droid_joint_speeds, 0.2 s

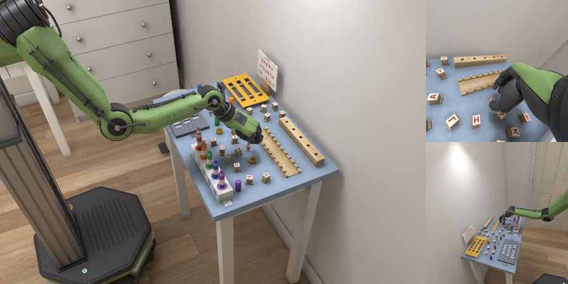R joints 20 19 75 -61 53, 606 -352 61, 19 17 -97, 65 -76 -1, 29, tips 15 25 124, 24 69 125, 6 69 125, -10 40 66. Torso joints 777. Base. Camera 112 -1147 927, 30 66 -69, 89 -45 -4

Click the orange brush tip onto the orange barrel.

[0.02, -0.01, -0.08, 0.07, 0.00, 0.70, 0.000, 0.000, 0.000, 0.000, 0.000, 0.000, 0.000, 0.000, 0.000, 0.000, 0.000, 0.000, 0.000, 0.000, 0.000, 0.00]
